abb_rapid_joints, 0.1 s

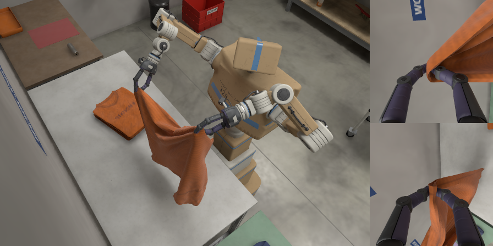R joints 131 56 -91 119 -73 -4 -19, 484 -270 500, 75 22 -62, -65 16 -74, 0, tips 0 -5 148, 0 7 144. L joints 144 39 -83 99 -73 -11 141, 503 205 733, 95 -24 -23, -21 8 -97, 0, tips 0 3 145, 0 -7 148. Torso joints 587. Base. Camera 888 606 1558, -36 -45 -82, -80 60 3
T_ROB_R: MoveAbsJ [131.0,55.5,-90.9,119.4,-73.3,-3.7,-18.7], vmax, fine, tool0;
T_ROB_R: g_MoveTo 0.0;
T_ROB_R: Set_thumb [0.0,-5.3,147.7];
T_ROB_R: Set_index [0.0,6.8,144.5];
T_ROB_L: MoveAbsJ [144.4,38.9,-83.1,99.0,-73.3,-11.0,140.8], vmax, fine, tool0;
T_ROB_L: g_MoveTo 0.0;
T_ROB_L: Set_thumb [0.0,3.5,145.0];
T_ROB_L: Set_index [0.0,-6.9,148.0];
Set_torso [586.7];
Set_base [0.0,0.0,0.0];

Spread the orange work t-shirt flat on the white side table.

T_ROB_R: MoveAbsJ [140.0,52.4,-98.0,112.4,-72.8,2.0,-25.8], vmax, fine, tool0;
T_ROB_R: g_MoveTo 0.5;
T_ROB_R: Set_thumb [0.0,31.3,121.4];
T_ROB_R: Set_index [0.0,-34.5,113.3];
T_ROB_L: MoveAbsJ [144.5,40.5,-83.2,100.4,-74.4,-10.1,140.8], vmax, fine, tool0;
T_ROB_L: Set_thumb [0.0,-27.1,122.8];
T_ROB_L: Set_index [0.0,40.4,108.5];
